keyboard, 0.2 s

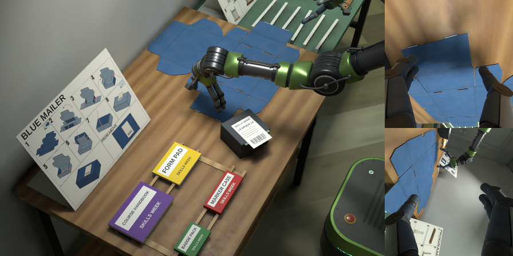R 437 1295 1663, -82 4 -57, 17 -94 -30, 119, tips 0 -69 146, 12 67 147, -12 67 147. L 48 1404 1332, 11 99 4, -63 4 77, 119, tips 0 69 146, 12 -67 147, -12 -67 147. Base. Camera 1444, 0 76 65, 100 0 0

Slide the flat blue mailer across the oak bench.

L> f12 e1
